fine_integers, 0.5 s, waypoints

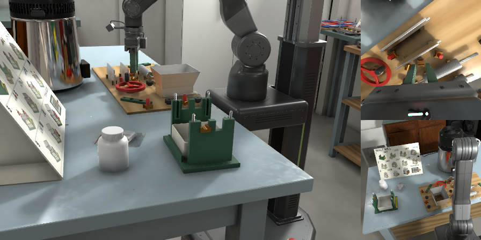R 434 -180 883, 0 0 -100, -45 -90 0, 26. Base. Camera 823 1241 1256, -35 -86 -36, -93 37 3
43384,-18031,88329,30541,-7187,10,2568,0,0,0

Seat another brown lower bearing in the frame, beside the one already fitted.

43409,-18058,85423,30511,-7320,1,2568,9,-3,1
